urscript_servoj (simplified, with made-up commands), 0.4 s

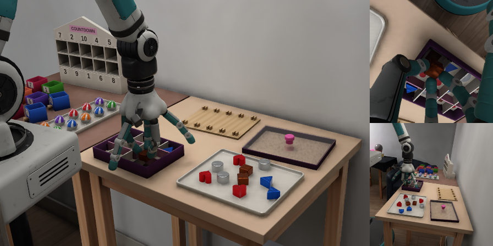R joints 13 19 134 0 27 -73, 420 -80 56, 0 0 -100, 50 87 0, 20, tips 0 -18 147, 102 -33 137, 12 16 147, -10 13 146, -102 -33 138. Torso joints 661. Camera -480 -670 613, 80 43 -42, 46 -89 -4
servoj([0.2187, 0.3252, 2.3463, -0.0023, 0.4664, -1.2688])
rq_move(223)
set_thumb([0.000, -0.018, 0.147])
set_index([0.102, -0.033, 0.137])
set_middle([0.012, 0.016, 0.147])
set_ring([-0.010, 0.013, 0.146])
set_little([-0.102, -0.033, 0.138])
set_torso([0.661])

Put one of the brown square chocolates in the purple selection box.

servoj([0.2210, 0.3546, 2.3419, 0.0037, 0.4437, -1.2758])
rq_move(246)
set_thumb([0.000, -0.014, 0.145])
set_index([0.102, -0.034, 0.137])
set_middle([0.009, 0.011, 0.145])
set_ring([-0.009, 0.012, 0.146])
set_little([-0.102, -0.033, 0.137])
